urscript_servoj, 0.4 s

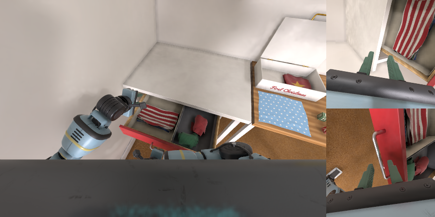R joints 57 3 -102 94 8 -102 31, 319 15 72, 53 -22 -82, 76 -31 57, 34. L joints 39 24 -35 112 15 -67 -67, 543 121 249, 71 -28 -64, -60 24 -76, 34. Torso joints 469. Base. Head 0 55. Camera 144 0 736, 57 0 -82, 0 -100 0
servoj([0.9914, 0.0539, -1.7809, 1.6372, 0.1321, -1.7762, 0.5325]) # right
rq_move(176) # right
servoj([0.6835, 0.4169, -0.6153, 1.9620, 0.2637, -1.1659, -1.1766]) # left
rq_move(176) # left
set_torso([0.469])
set_base([0.000, 0.000, 0.0000])
set_head([0.0003, 0.9589])

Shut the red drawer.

servoj([0.9791, 0.0612, -1.7832, 1.5210, 0.1169, -1.6555, 0.5201]) # right
set_base([0.000, 0.000, -0.0001])
set_head([0.0003, 0.9566])
